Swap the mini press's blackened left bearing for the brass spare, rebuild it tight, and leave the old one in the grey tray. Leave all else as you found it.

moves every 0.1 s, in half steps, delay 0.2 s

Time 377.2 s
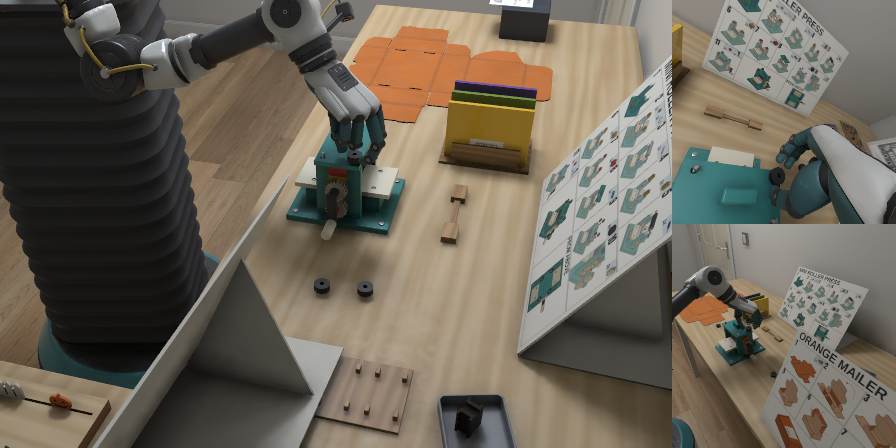C538 R507646484499600499589500455030t514524624i524569625m506569625r490541565l479539559e412624512

R498496501502398499500t501503500i500497500m500496500
R499498502502400501500t501504500i500496500m500495500
R500496500504404501500i500496500m500495500
R500494500504406501500t500503500i500496500m500495500
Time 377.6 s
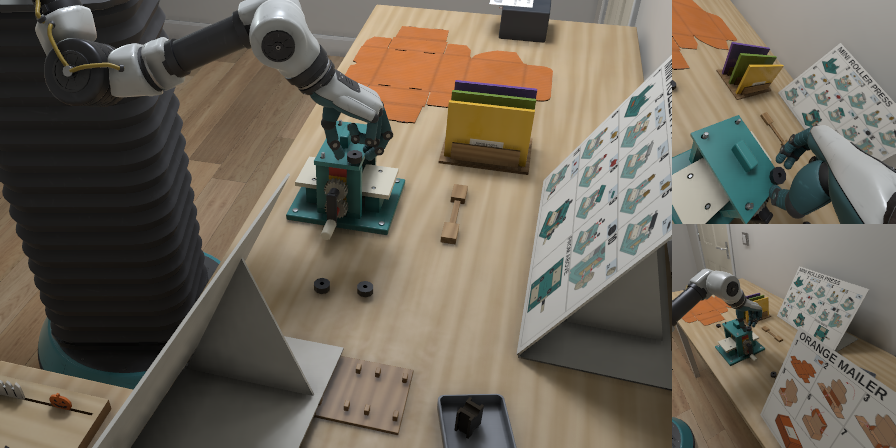C538 R507646485500600498595501530025t515526624i524566625m506566625r490540566l479539559e410616496

R500494500502404501500t500503500i500496500m500495500
R499496502502420499500t500503500i500496500m500495500
R496498505502454501500t500503500i500500499m500494500
R495500503500484500500t499500500i500499500m500499500
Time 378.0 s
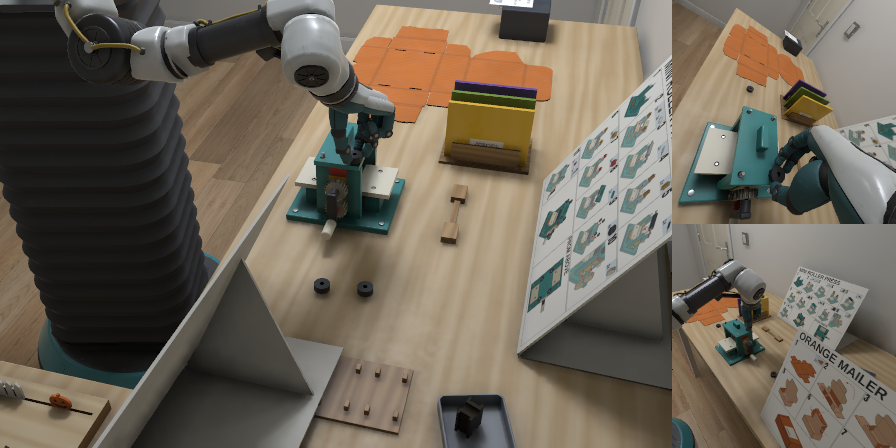C538 R507646484500600500556500583018t515529624i524563626m506560626r490540566l479539559e424606496

R495500503500496500500t500507498i499497499m500498498r500500499
Rt501515496i499493499m500495497r500500497l500500498
Rt502519494i499491497m500492496l501500497
Rr500500497
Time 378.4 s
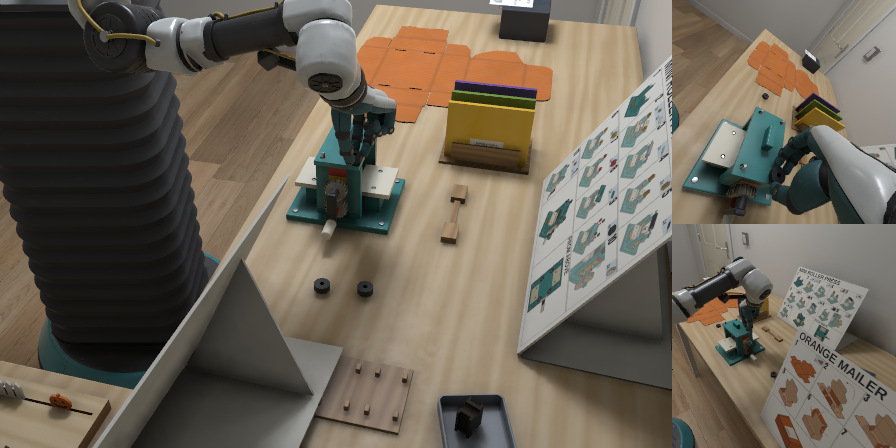C538 R507646484501600500549500587017t515529624i524562625m506560625r490540566l479539559e426604496

R498500501499520502500i498491497m499491496r500500497l501501498
R498500501499556502500l500500498
R496498501500586500500r500500497l500500498
R497498503501596498500
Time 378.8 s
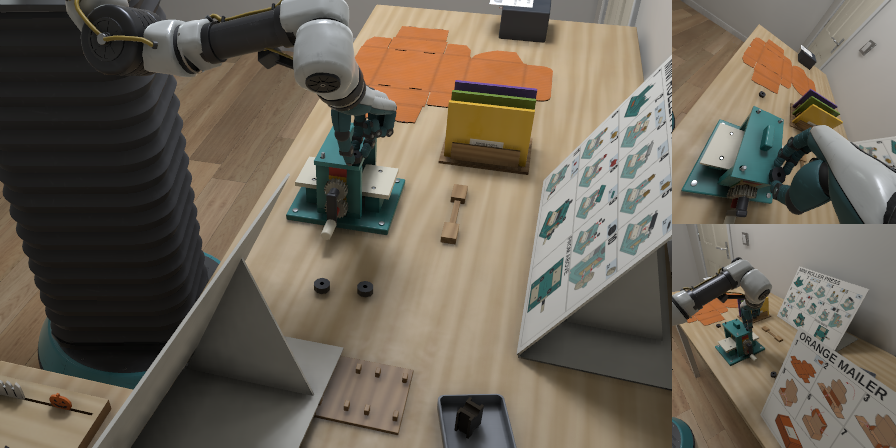C538 R507646484499600500565501576015t515530624i524561625m506559625r490540562l479540555e421608495

R497498503501598498500r500500497l500501498
R499498504500600500500
R499500504500602500500
R499498504498596499500r499501498l500501498
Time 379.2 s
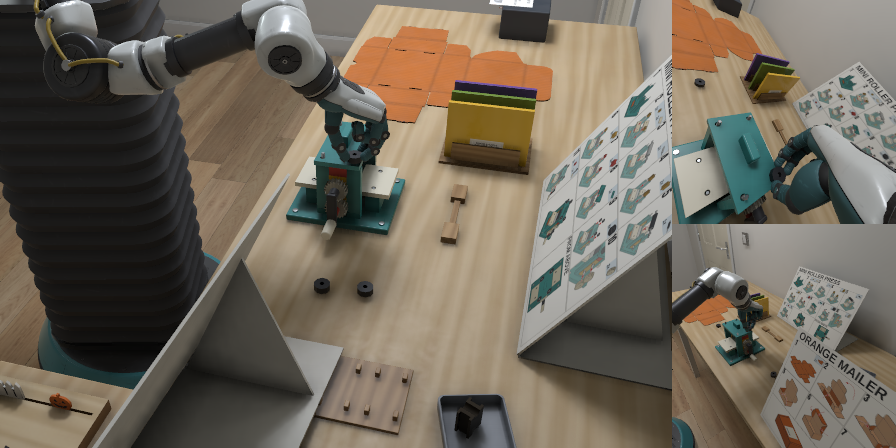C538 R507646484500600500599500515015t515531624i523561625m505559625r491540558l479541553e408618497

R499498504498586499500
R499498504500568500500
R499498504500550500500t502515496i499492498m500493497r500501499
R499496504498532499500t501506499i500497499m500497499r500501500
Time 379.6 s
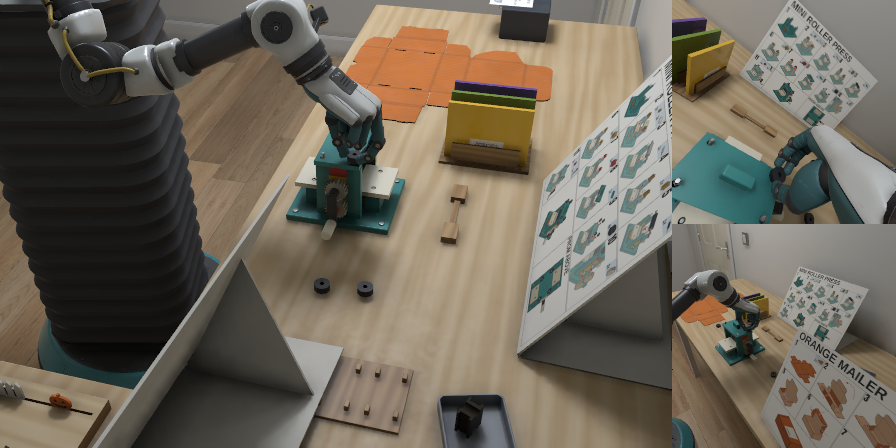C538 R506646484500600500589500455015t514531624i523561625m505559625r490541557l478542551e411625511

R499492504498516499500t501499500i500501500m500501500r500500501
R499492502500484500500t501497500i500503500m500502500r500499501
R499492502500448500500t501495500i499505500m500504500
R499494502501430498500t501494500i500506500m500509500r500500502l500499503
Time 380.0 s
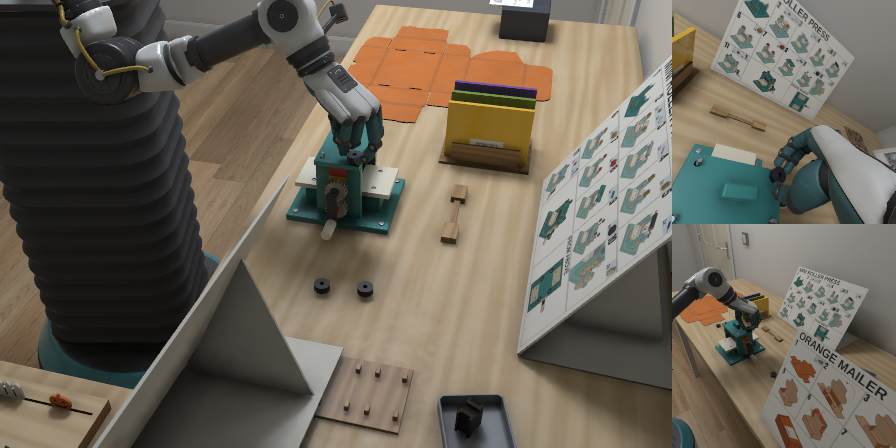C538 R507646485500600500583500444017t513530624i524563625m505561626r490541557l478542551e413625515

R498494501501430498500t501503500i500497500m501501500r500499509l501497508
R498498501500450500500i500495500m501500500
R499502504500478500500m501500500r500500506
Rt500502500i500495500
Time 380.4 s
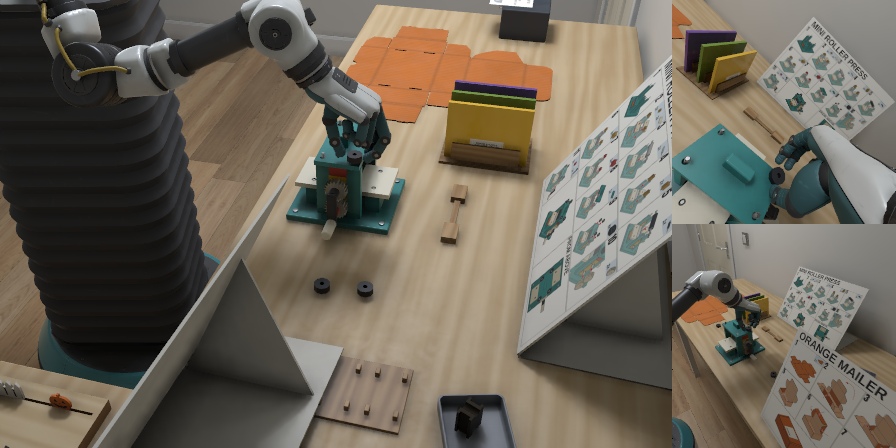C538 R507646484500600499600500491021t515528624i524563625m506565625r490540564l479539558e408621502

R499500504501498498500t501505499i500498499m500497499
R499498502t502512497i499495498m500493498r500500497l500501498
R498498501502498501500t502515496i499495498m500492498l501500497
R499496502500512500500i499494498m500494498r500500497l501500497
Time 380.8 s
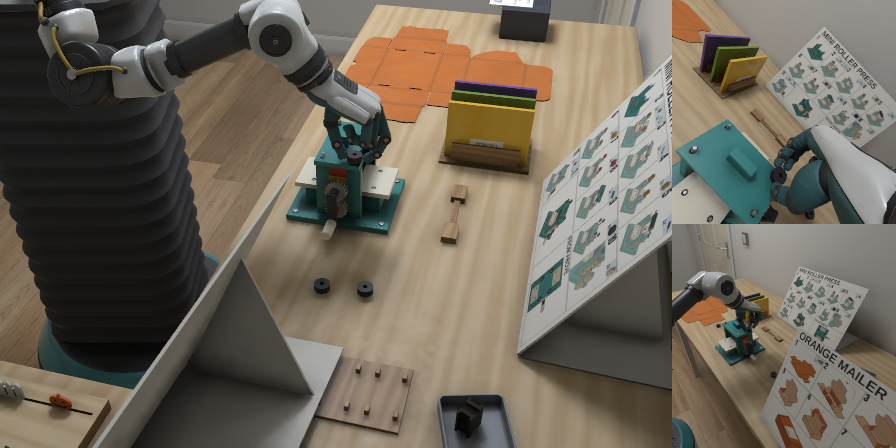C538 R507646485500600499600500495018t515529624i524562625m506563625r490540565l479539559e407621501

R499496502500532500500i499493498r500500497l501500497
R501496502500554500500t502514496i499492498r500500497
R501498502500572500500t504516495m499494498r500500497l500500498
R499496502498574499500t504517494m499494497r500500497l500500498
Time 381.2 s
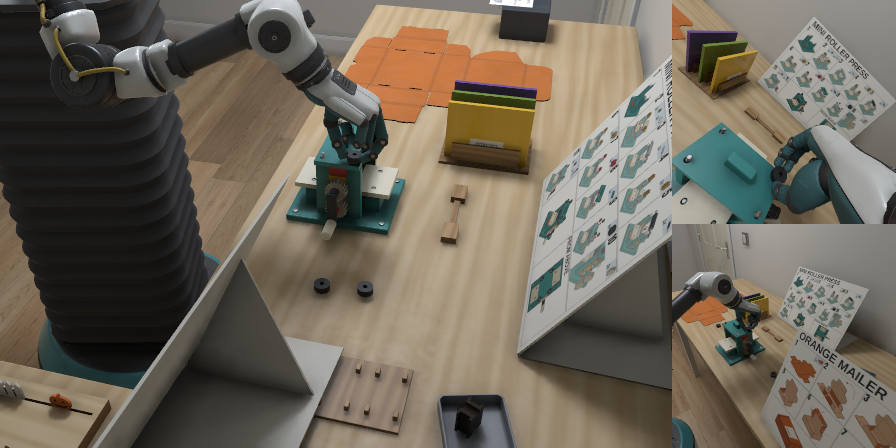C538 R506646485500600500596500473016t513530624i524561625m507562625r490540561l479539555e409623506

R500496500498568501500l500501498
R500498500498552501500t505516495i498493497m500493497r500501497l500501498
R500496500498538499500
R498496499500522500500
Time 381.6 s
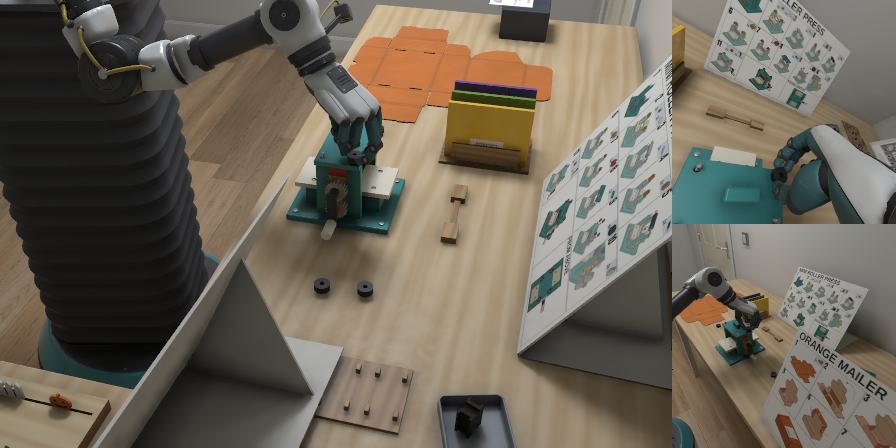C538 R507646485500600500573500432015t513531623i524559625m506563624r490540558l479540552e415625518

Rt506516495i499495498m499492497r499501499l500501499
hold
hold
R498496499498526499500t507516495r500502499l500501500
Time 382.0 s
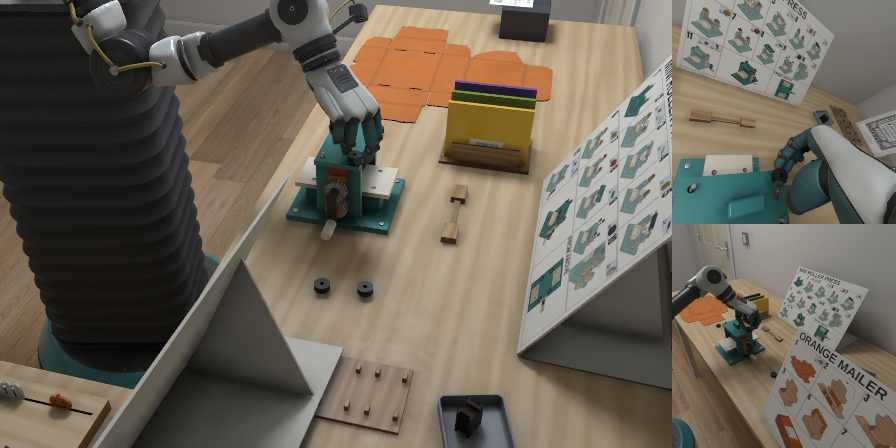C538 R507646485500600500566500425015t513531623i524559624m506563624r490541557l479541551e416625520

R498496499498552499500
R498496501499560502500
R498496501499556502500
R498496501500536500500
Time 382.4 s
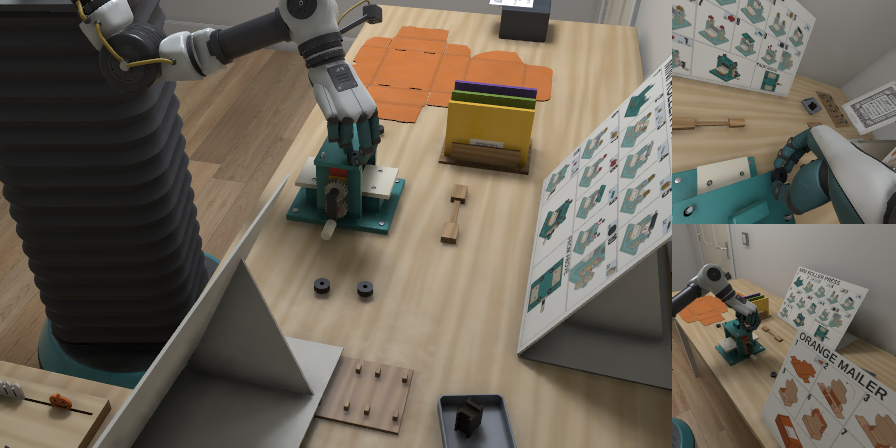C538 R507646485500600500546500411015t513531623i524560624m506562624r490543556l478542551e420624524

hold
hold
Rt506512497i498496499m500494498
Rt502504499i499499499m500498499
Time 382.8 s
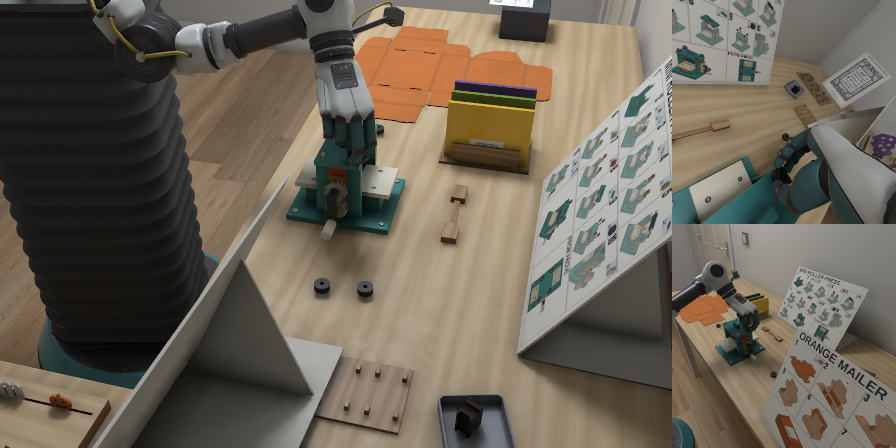C538 R507646485500600500527500404014t513532623i524559624m506562624r490543556l478542551e425622527

Rt500499500i500501500m500501500
Rt500497500i500503500m500503500
R498496501t500495500i500505500m500505500
Rm500504500
Rt500498500m500502500
Rt501499500i500503500m500501500r500499502l500500502
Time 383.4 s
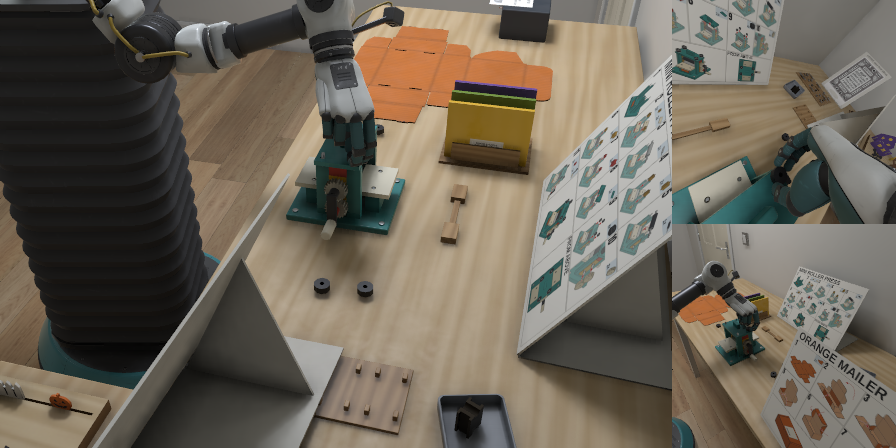C538 R507646484500600500526500404021t512528624i524563625m506566625r490543556l478542551e425622527

R499496502t502499501i500503501r500498506l501498505
R499494502r500499504l500499503
Rt502499501i499502501r500497504l501498505
R498494501t501499500m500501500r500498504l500499504
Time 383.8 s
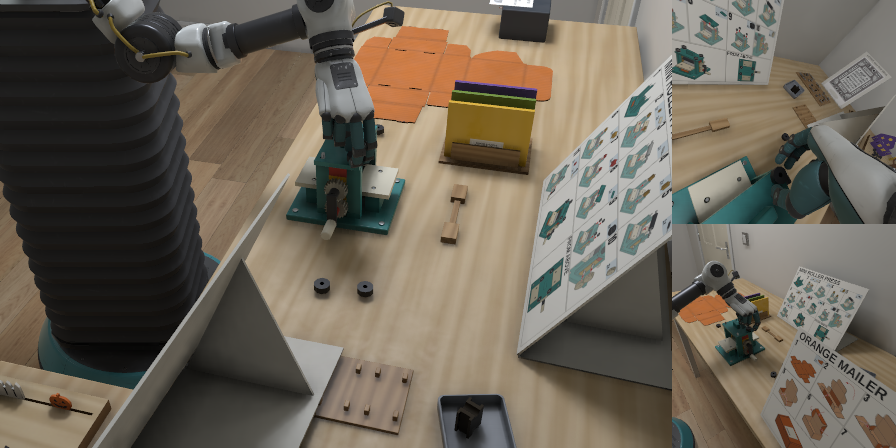C538 R507646484500600500526500404028t514525624i524568625m506568625r490541560l478541554e425621527

R498492501
R497482503
R499468504r500501502l501500501
R501456511498492499500
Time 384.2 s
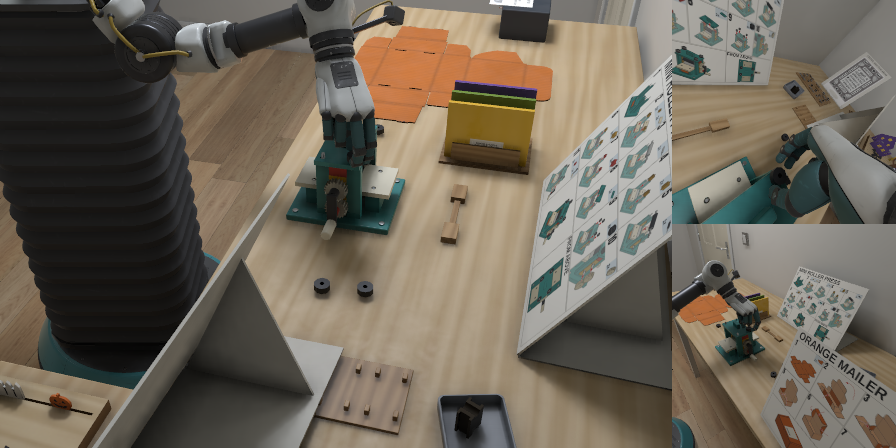C538 R507645484500600500526500404030t515524624i523569626m506569625r490539564l478539559e426621527

R502452523500480500500
R504466543500462500500
R508486559500446500500
R509496569500436500500
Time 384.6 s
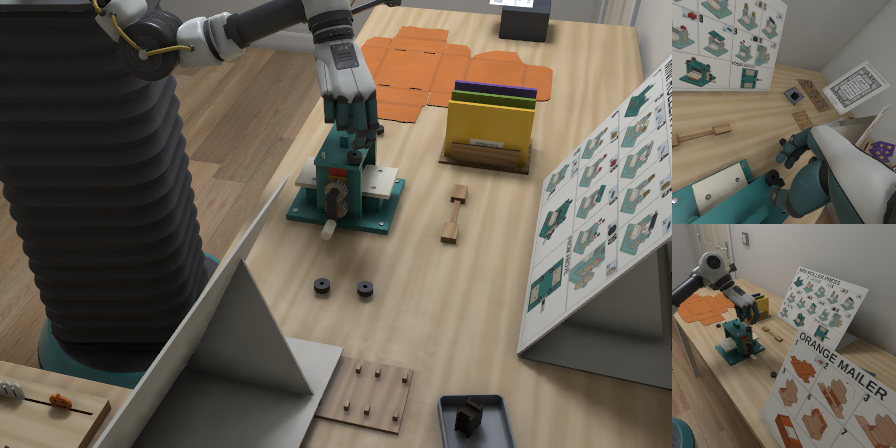C538 R507637488500600500536500407030t515524624i523569626m506569625r490540566l479539559e426621529

R511498570500434500500
R511498570500436500500
R511498570500436500500
R511500570500434500500
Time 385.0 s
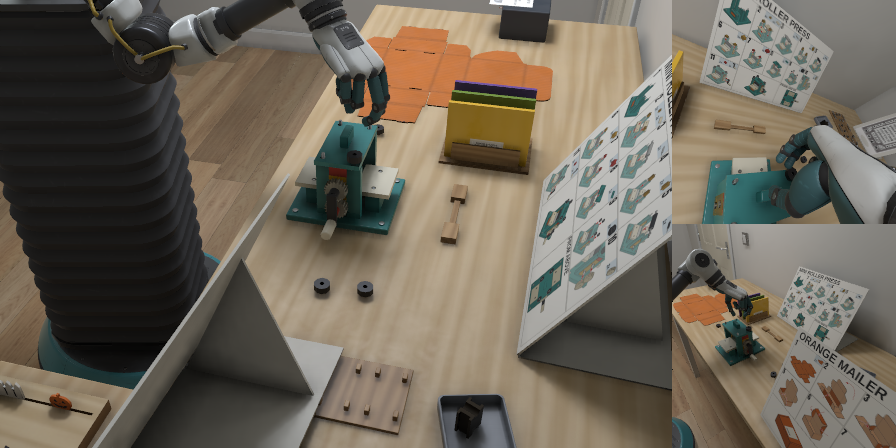C538 R510637502500600500575500434030t515524624i523569626m506569625r490540566l479539559e422625534

R510506567502434501500
R511518568502434499500
R511534570502436499500
R511546570500436500500
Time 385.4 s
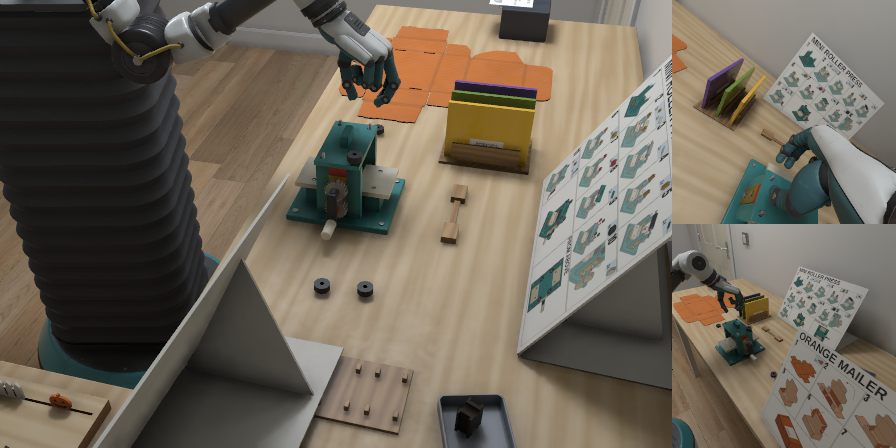C538 R513638517499600499597500477030t515524624i523569626m506569625r490540566l479539559e420626537

R509552569500434500500
R509556569502434501500
R511554570502436499500
R511554570501436498500
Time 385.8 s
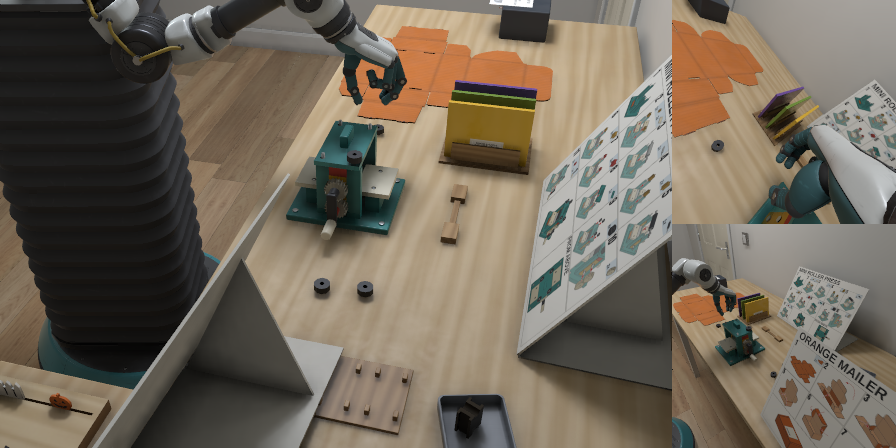C538 R515647530500600499598501520030t515524624i523569626m506569625r490540566l479539559e420627539

R511554570500434500500
R510550565500438500500
R510544559502444499500
R504532543502458499500
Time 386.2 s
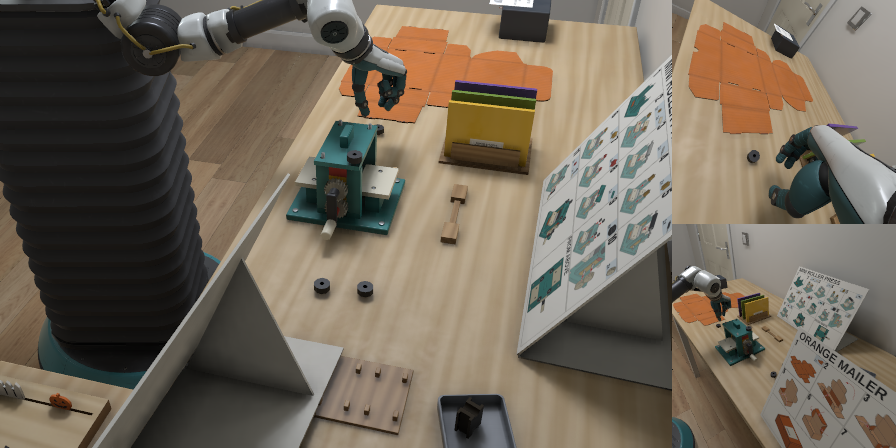C538 R518660544500600499577501564030t515524624i523569626m506569625r490540566l479539559e424624542

R502518528500474500500
R500506515500488500500
hold
hold
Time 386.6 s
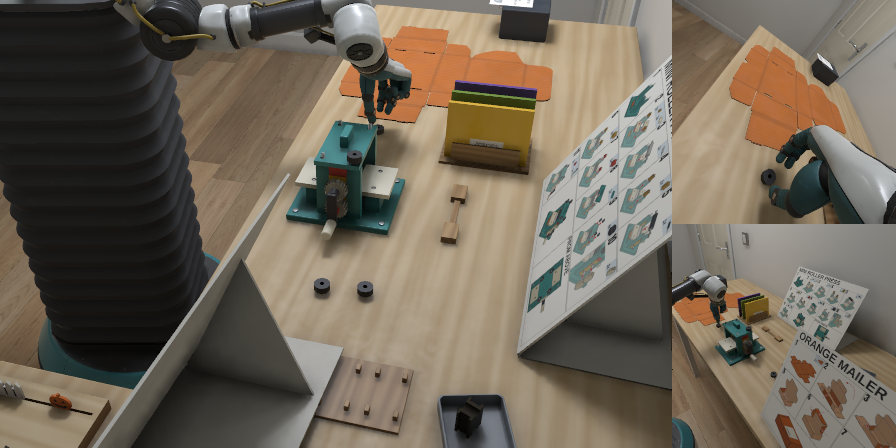C538 R520668554500600500553500585030t515524624i523569626m506569625r490540566l479539559e432618544

hold
R498506501
R500516500498500499500
R500526500
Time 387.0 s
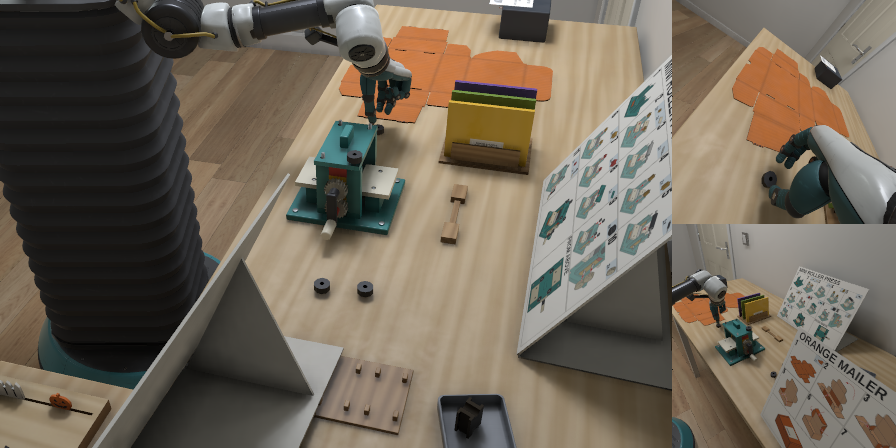C538 R520669554500600500551500586030t515524624i523569626m506569625r490540566l479539559e432618544

R498528501t500505500i500494500m500496501
R497522503
R498514501i500494500m500496500
Rt500504500i500494500m500494500
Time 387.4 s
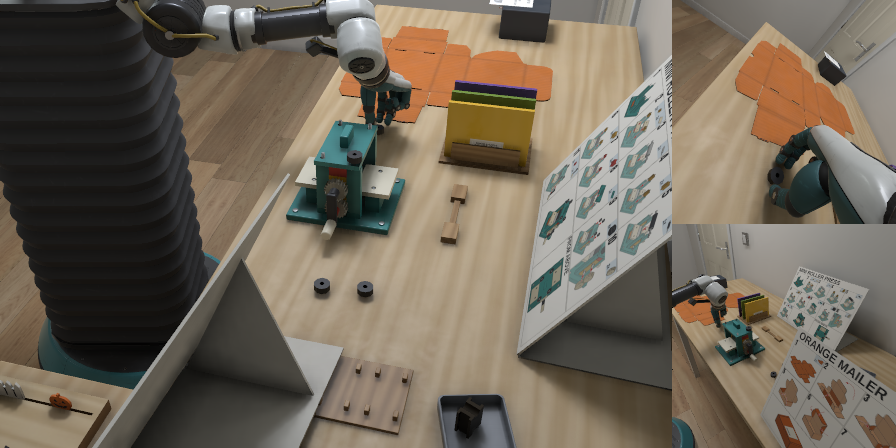C538 R520675554500600500551500586023t515528624i523565626m506567626r490540566l479539559e433618544

Rt500504500i500496500m500494500
Rt500499500i500499499m500495500
Ri500500499
Rt501507498i499495498m500498498
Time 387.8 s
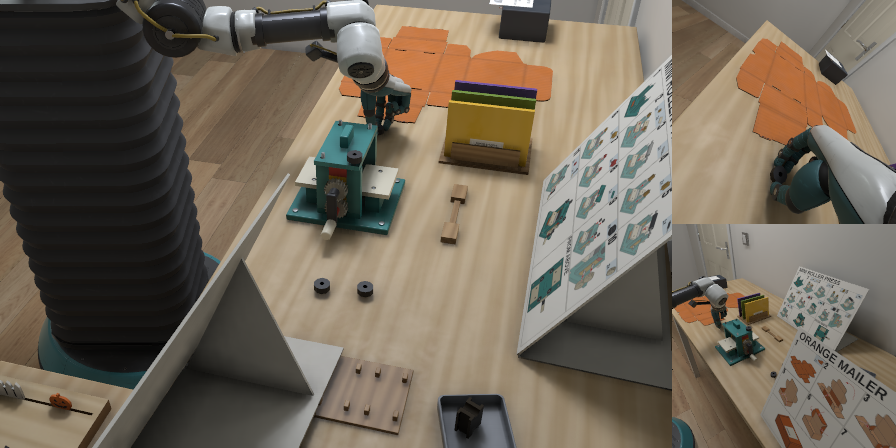C538 R520676554500600500551500586018t514529625i524562626m506561626r490540566l479539559e433617544

Rt501514497i499492499m500496498r500500497l500500498
R498494501t501512498i499493499m500497499
R498480501t501511497i499493498m500496499r500500497l501500497
R495464494i499492497m500496498r500500497
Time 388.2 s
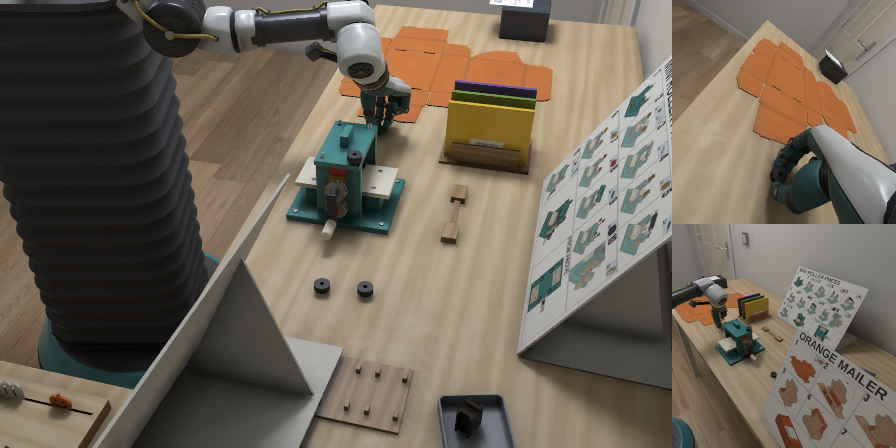C538 R520676554500600500551500586016t514530624i524561626m506561625r490540564l479539558e433618544

R485440473500496500500t502511497l501500498
R475422449500494500500t502512497r500500497l500500498
R470414431500492500500t502513497r500500497l500500498
R465416425500492500500t502514496i498492497m500495498l500500498
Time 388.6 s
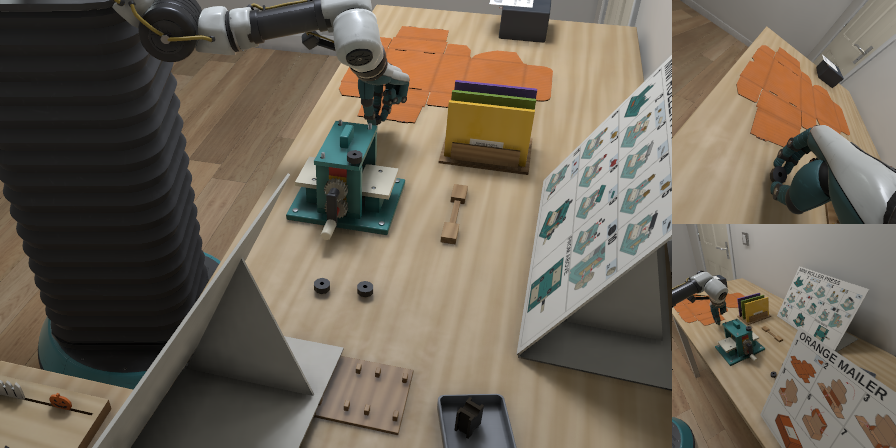C538 R517664548501600499549500587016t514530624i524561626m506560625r490540561l479539555e430620540

R465414421500492500500t502515495i498491497r500501498l500501498
R466416423501492502500r500501498l500501498
R465418421501492502500t502515496
R463424420499490502500m499495498r499501499l500501499
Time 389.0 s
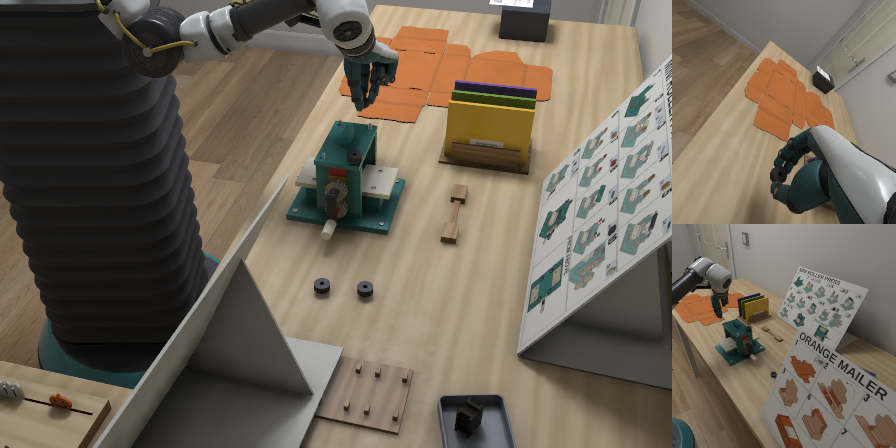C538 R511649534501600499545500589015t515530624i524561625m507560625r491540558l479540553e428620529

R465448425500492500500
R469474435500494500500
R479500458501494502500i498490497r500502499l500501499
R489514482
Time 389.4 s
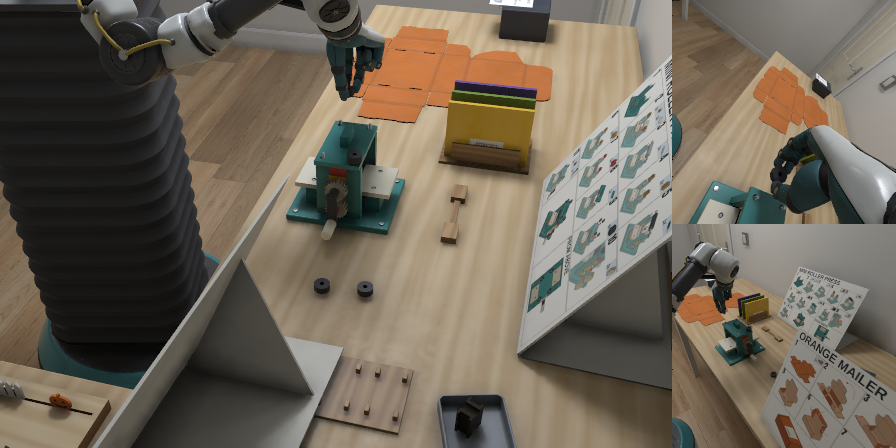C538 R503637515501600500539500592015t514530624i524561626m506560625r490541557l478541552e424615508

R495512494
R498502501
hold
hold
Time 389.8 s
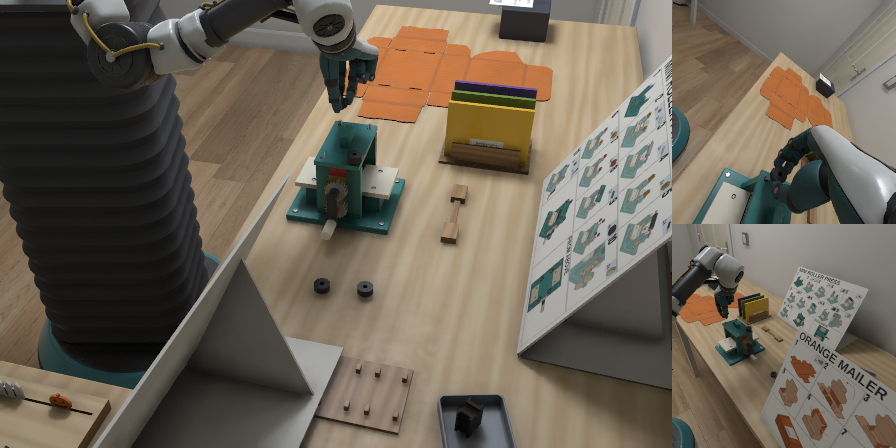C538 R502639513500600500537500593015t514530624i524561626m506560625r490543556l478542551e422615506

R498508501
R498520501
R499522502
R499518502
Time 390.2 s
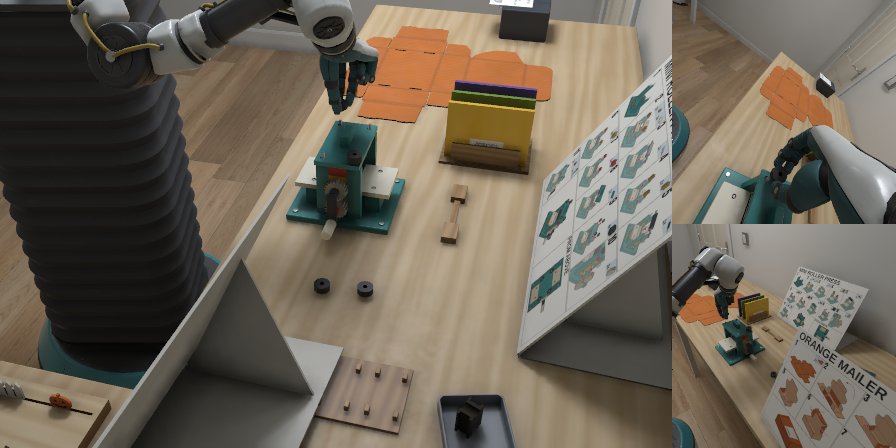C538 R502642513500600500538500593015t514530624i524561626m506560625r490543556l478542551e422615506

R497512503498498499500
R497506503499492498500
R497504503501476498500
R498502501500462500500
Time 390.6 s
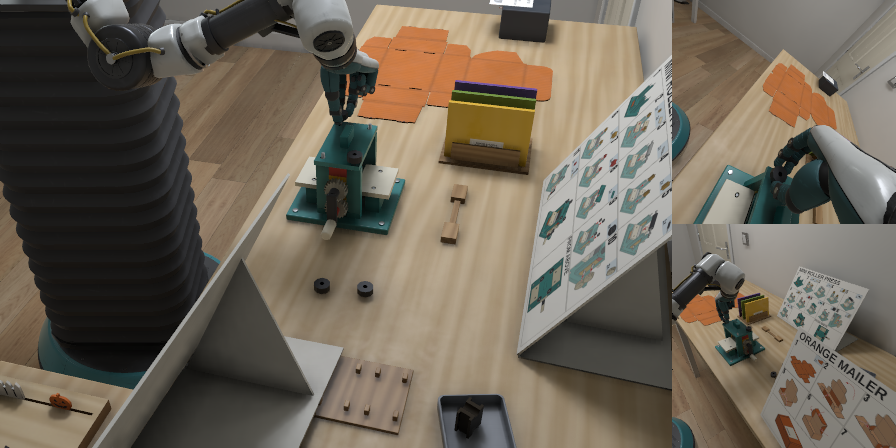C538 R502645513500600500535500594015t514530624i524561626m506560625r490543556l478542551e422616507

R499498502500462500500
R499496502500472500500
R498496501500486500500
Ri498488496m500496499
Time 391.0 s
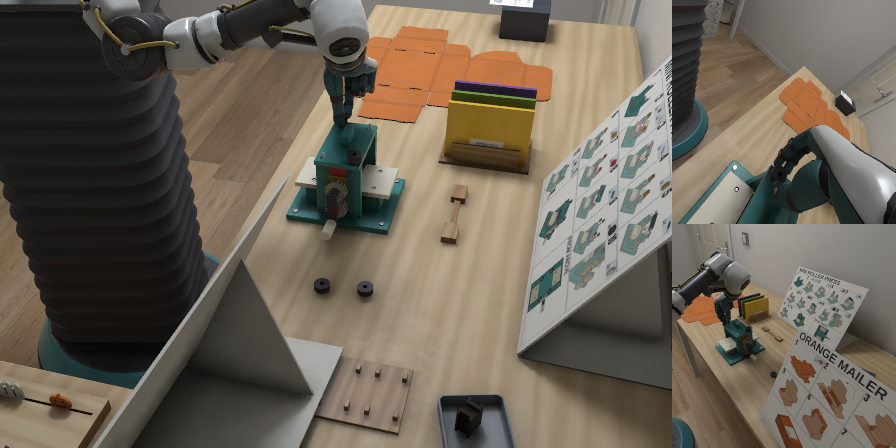C538 R502646513500600500511500599015t516530624i524562626m506560625r490543556l478542551e428612510

hold
hold
R498496501498544499500t500517495i498487496m500495498
R498496501498590501500t500518494i498486495
R496496501500608500500
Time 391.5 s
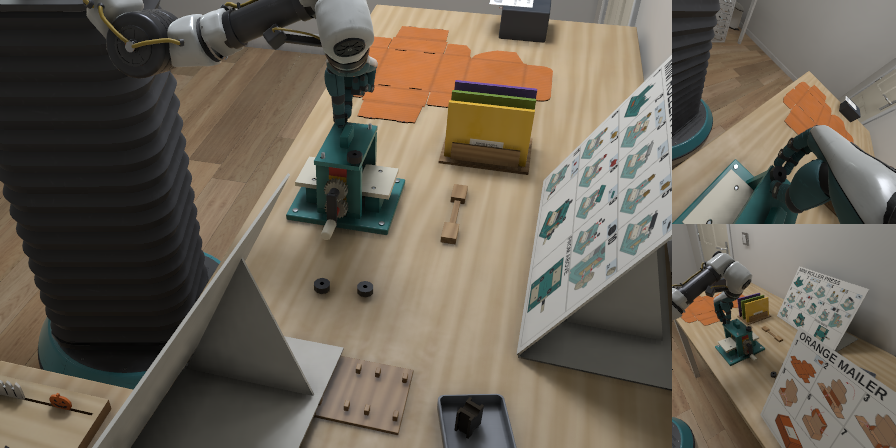C538 R502646513500600500513500599015t516530624i524561626m506559625r490543556l478542551e425614509

R498498501501610498500t503518494m500494497
R499498502499610498500m500493497
R499496502498610499500
R499496504498606499500
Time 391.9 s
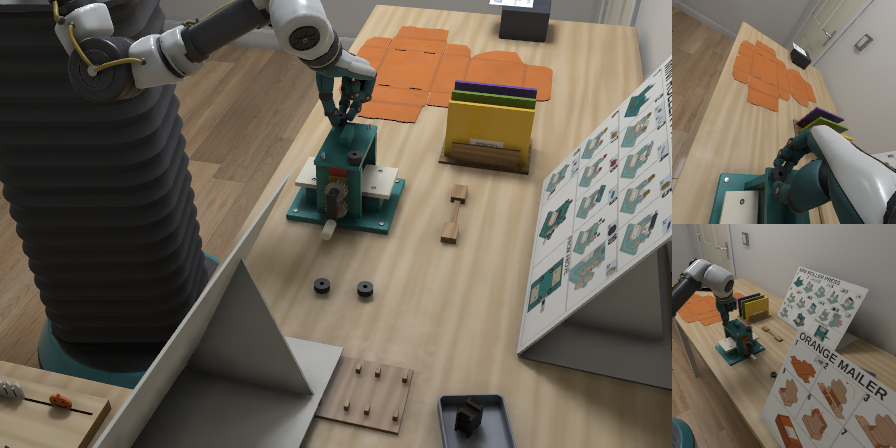C538 R502646513500600500573500568015t512531624i524561626m506561626r490543556l478542551e412622507

R499496502498606499500
R499496502498606499500t505518494
R499496504498606499500
R499496504498608501500
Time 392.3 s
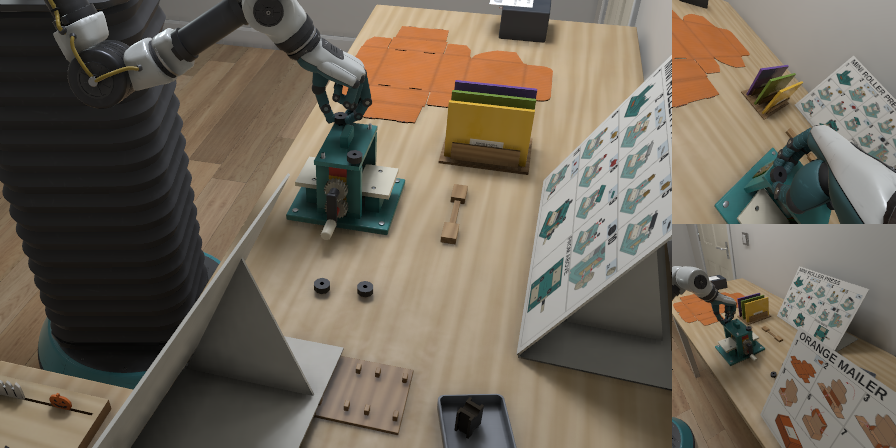C538 R502646512500600500599500485015t513531624i524560626m506560625r490543556l478542551e408632531

R501496502498608501500
R501496502498608501500
R501496504499612502500t506519494m500495498
R499498502499612502500
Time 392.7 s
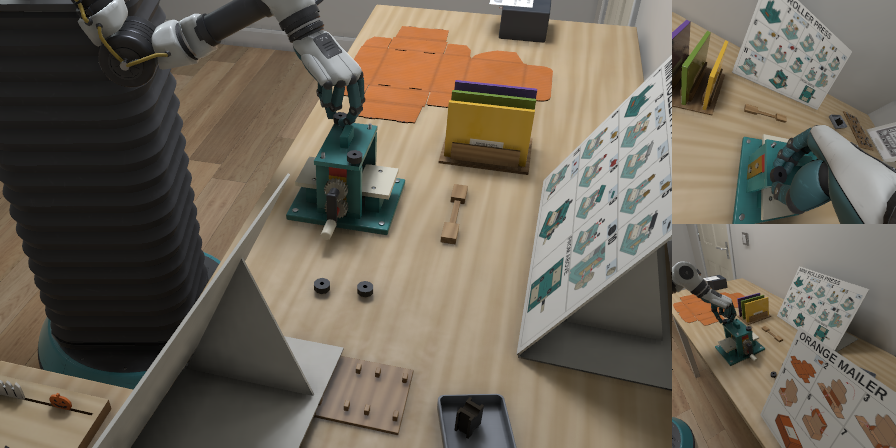C538 R501646512500600501566501425015t513530624i524560625m506560625r490543556l478542551e414630545

R501496502500608500500t506517495i498490497
R501494504500576500500t502507499i499496499m500498500
R501492504499534502500t499500500i500501500m500501500
R501492502499472502500t500497500i500503500m500503500
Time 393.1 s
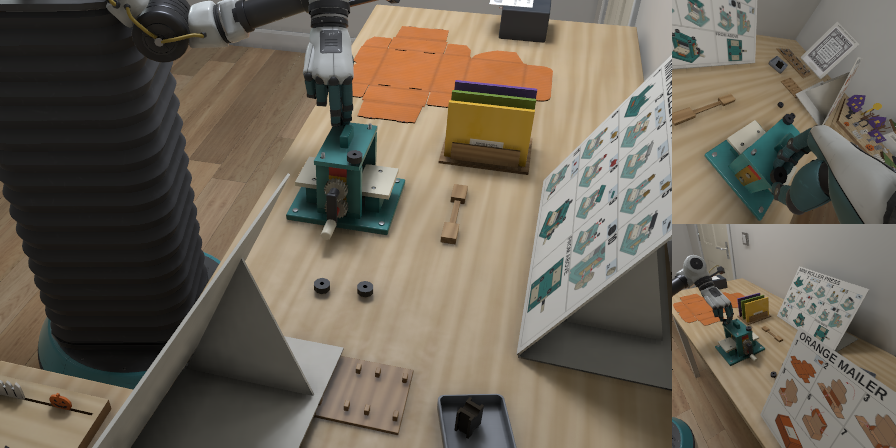C538 R501646513500600500483500401015t513530624i524560626m507560625r490543556l478542551e430619550

R501494504502420501500t500496500i500505500m500504500
R497496503502394501500t502493500i500509500m500509500r500498503l501498502
R495496503500388500500t502496500i500507500m500508499r500497504l500499503
R498496501499388498500t502499500i500504500r500500505l501498506
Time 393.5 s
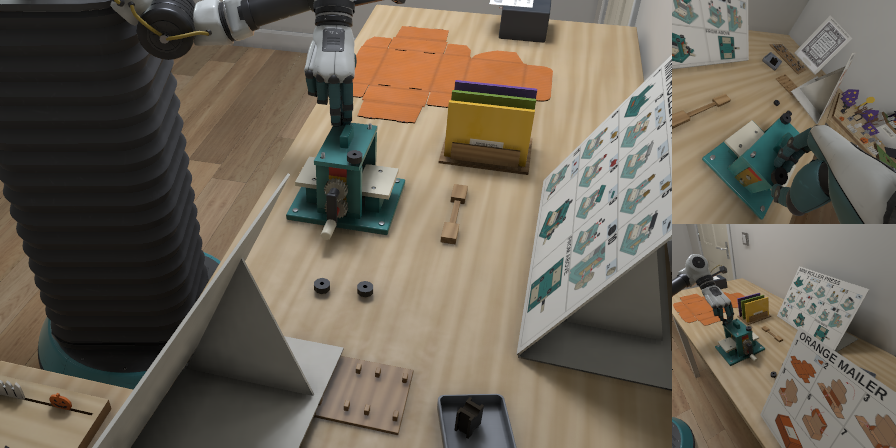C538 R502646513499600501513501401023t512526624i524564626m507565626r490543556l478542551e422625550

R504498501501388498500t502501500m501509501r500499503l500500504
R504502501500388500500l500500502
R501500502502392501500m500499501r500500502l500500502
R499498504502396501500m500497500r500500502
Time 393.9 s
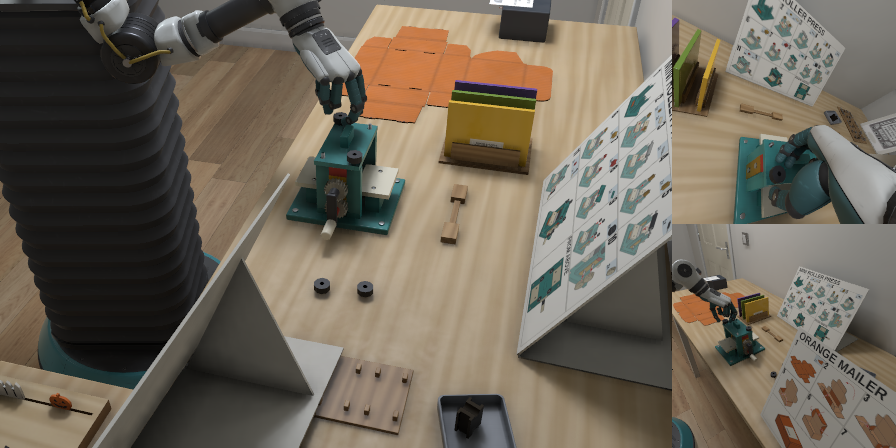C538 R501645513499600499583500444032t514524624i524569626m506572625r490541561l478540556e410632538

R497496503502396501500
R497496503502394501500r500500502l500500501
R498496501502392501500r500500502
R499498502504390501500t500505500i500494500m500495500r500500502l501499501
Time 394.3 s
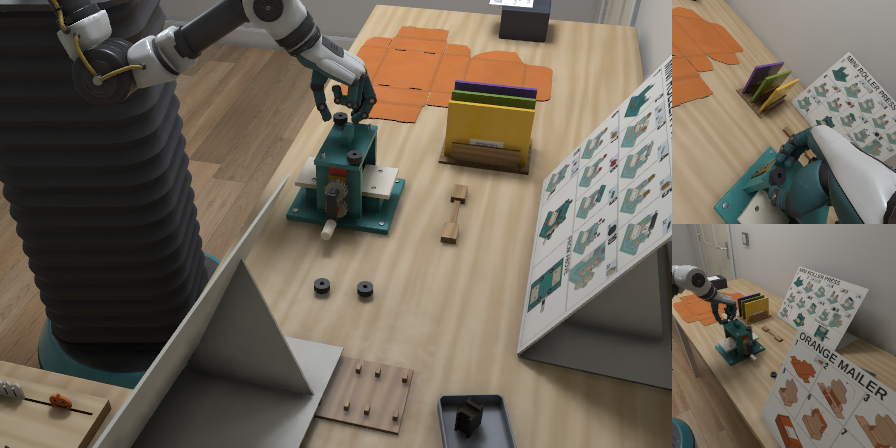C538 R502646513499600498600501509031t515524624i524569626m506570625r490541563l478540558e407630522

R500496500504388501500l501499501
R500496500504388501500t500505500i500494500m500495500r500500501
R498496501502390501500t500505500i500493500m500495500
R497496503502410501500t500504500i500498499m500495500
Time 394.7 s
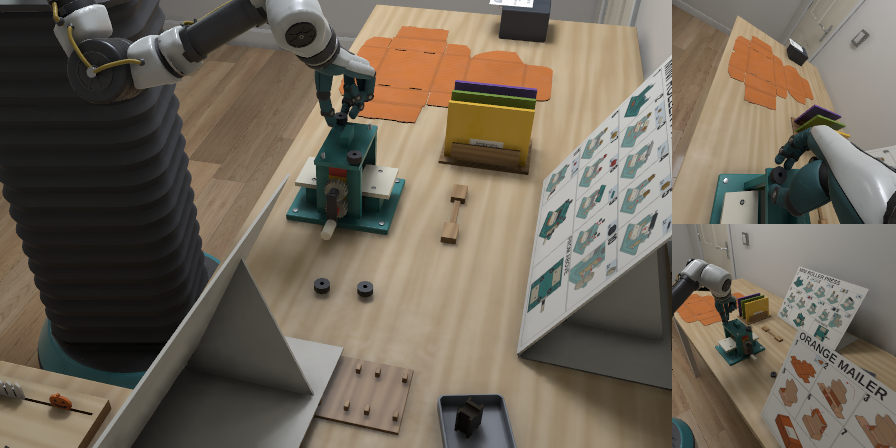C538 R502646513500600499561501579024t515527624i524565626m506566625r490540565l479539559e415620507

R497496503501450502500t500499500m500495500
R496498501499508502500i499500499m500495500
R496498501500566500500t500505499i499497500m500499500
R496498499500600500500t501513497i499494499m500497498r500500498l500500499
